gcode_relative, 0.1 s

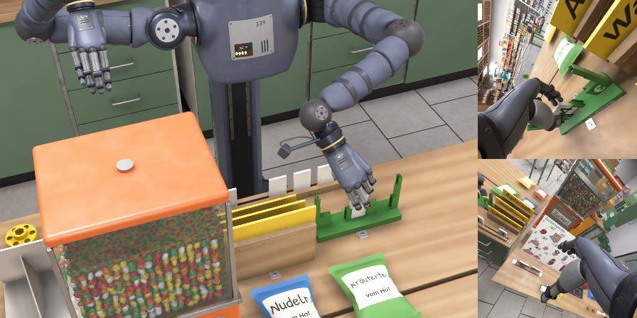R 356 -407 1268, 0 0 -100, 100 0 0, 96, tips 15 -12 123, 21 106 124, 4 106 125, -13 107 122, -28 104 102. L 633 101 984, 3 41 -91, -100 -4 -5, 22, tips 15 -29 124, 24 -65 126, 6 -65 125, -10 -40 66, -21 -39 60. Base. Camera 1567 -397 2041, -73 17 -67, 27 96 -4

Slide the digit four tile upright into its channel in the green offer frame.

T2 G91 G1 X0.2 Y-0.2 Z-0.5 A0.0 B0.0 C0.0 S15.9
T2 M100 (thumb) 0.1 -4.4 0.1
T2 M100 (index) 0.5 5.6 0.8
T2 M100 (middle) 0.0 4.7 -0.2
